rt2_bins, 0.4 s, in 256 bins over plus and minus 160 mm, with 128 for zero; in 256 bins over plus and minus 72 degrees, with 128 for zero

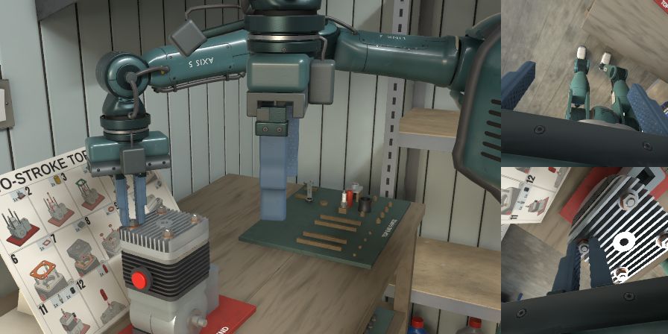R 602 -43 220, 0 1 -100, -83 -55 0, 12. L 357 179 359, 0 0 -100, 0 -100 0, 110. Base. Camera 307 642 516, 16 -94 -29, -99 -17 0

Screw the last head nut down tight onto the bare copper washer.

0 128 128 128 128 128 40 255 128 128 128 128 128 128 0 128 128 128
